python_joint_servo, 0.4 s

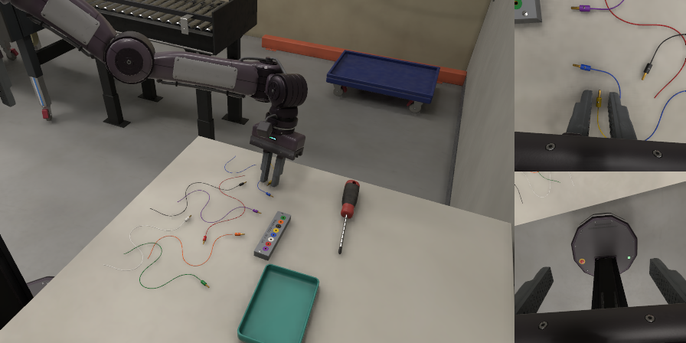R joints 152 10 -116 126 -41 42 -149, 307 11 316, 0 0 -100, 0 -100 0, 110. L joints 42 21 40 36 -64 -92 113, 550 445 14, 0 -26 -97, -100 0 0, 18. Torso joints 817. Camera 918 -193 624, -42 66 -63, 84 55 2
right.servo_j([2.656, 0.170, -2.021, 2.191, -0.714, 0.733, -2.609])
right.gripper.move(0.110)
left.servo_j([0.727, 0.369, 0.703, 0.637, -1.125, -1.607, 1.970])
left.gripper.move(0.018)
torso.move(0.817)

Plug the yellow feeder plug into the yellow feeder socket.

right.servo_j([2.653, 0.163, -2.023, 2.182, -0.714, 0.735, -2.612])
left.servo_j([0.725, 0.381, 0.674, 0.614, -1.089, -1.572, 1.946])
